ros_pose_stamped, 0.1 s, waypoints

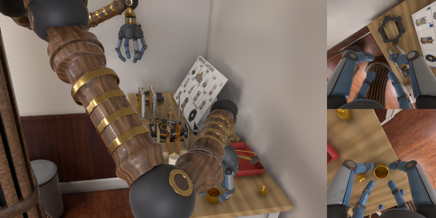R 463 -433 53, 0 0 -100, -98 21 0, 66, tips 0 -43 179, 43 0 179, 0 43 179, -43 0 179. L 633 367 283, 0 0 -100, 98 -18 0, 66, tips 0 43 179, 42 0 179, 0 -42 179, -42 0 179. Camera -122 -893 694, 55 71 -44, 80 -60 3
right_pose: {position: {x: 0.4625, y: -0.4329, z: 0.0527}, orientation: {x: -0.627, y: 0.779, z: -0.002, w: 0.000}}
right_gripper: {position: 0.0658}
right_thumb: {thumb_x: 0.0000, thumb_y: -0.0427, thumb_z: 0.1789}
right_index: {index_x: 0.0429, index_y: 0.0000, index_z: 0.1792}
right_middle: {middle_x: 0.0000, middle_y: 0.0427, middle_z: 0.1789}
right_ring: {ring_x: -0.0427, ring_y: 0.0000, ring_z: 0.1789}
left_pose: {position: {x: 0.6332, y: 0.3666, z: 0.2828}, orientation: {x: 0.768, y: 0.640, z: 0.001, w: 0.002}}
left_gripper: {position: 0.0657}
left_thumb: {thumb_x: 0.0000, thumb_y: 0.0429, thumb_z: 0.1791}
left_index: {index_x: 0.0424, index_y: 0.0000, index_z: 0.1789}
left_middle: {middle_x: 0.0000, middle_y: -0.0424, middle_z: 0.1789}
left_ring: {ring_x: -0.0424, ring_y: 0.0000, ring_z: 0.1789}

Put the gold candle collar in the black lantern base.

right_pose: {position: {x: 0.4630, y: -0.4346, z: 0.0310}, orientation: {x: -0.627, y: 0.779, z: -0.002, w: 0.000}}
right_gripper: {position: 0.0660}
right_index: {index_x: 0.0432, index_y: 0.0000, index_z: 0.1793}
right_middle: {middle_x: 0.0000, middle_y: 0.0428, middle_z: 0.1794}
right_ring: {ring_x: -0.0429, ring_y: 0.0000, ring_z: 0.1794}
left_pose: {position: {x: 0.6345, y: 0.3664, z: 0.2832}, orientation: {x: 0.769, y: 0.640, z: 0.001, w: 0.002}}
left_gripper: {position: 0.0670}
left_thumb: {thumb_x: 0.0000, thumb_y: 0.0430, thumb_z: 0.1794}
left_index: {index_x: 0.0427, index_y: 0.0000, index_z: 0.1790}
left_middle: {middle_x: 0.0000, middle_y: -0.0427, middle_z: 0.1790}
left_ring: {ring_x: -0.0427, ring_y: 0.0000, ring_z: 0.1790}
